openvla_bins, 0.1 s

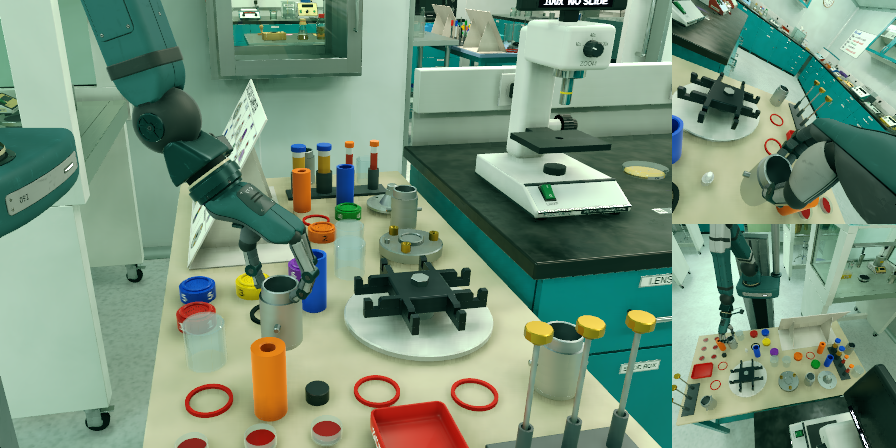R -71 74 742, 5 87 48, 92 15 -36, 40, tips 15 20 125, 21 75 126, 4 74 125. Base. Camera 485, 0 -92 -39

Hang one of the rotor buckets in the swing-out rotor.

139 118 130 128 124 126 66 128 128 128 128 128 128 128 128 128 128 128 128
